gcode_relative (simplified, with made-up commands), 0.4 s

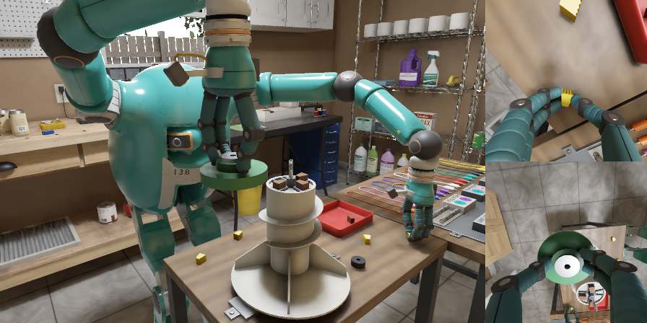R 624 -167 334, -1 0 -100, -100 0 1, 39, tips 0 -28 144, 12 27 146, -12 29 146. L 612 386 25, -1 0 -100, -85 53 0, 11, tips 0 15 147, 12 -14 148, -12 -13 148. Base. Camera 993 -393 459, -80 53 -29, 56 83 -3

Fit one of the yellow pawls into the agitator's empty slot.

T1 G91 G1 X0.0 Y0.0 Z0.0 A0.0 B0.0 C0.0 S24.0
T2 G91 G1 X-0.1 Y-0.1 Z11.5 A0.0 B0.0 C0.0 S0.0
T2 M100 (thumb) 0.0 -6.2 -2.3
T2 M100 (index) 0.0 4.7 -1.5
T2 M100 (middle) 0.0 6.1 -1.3
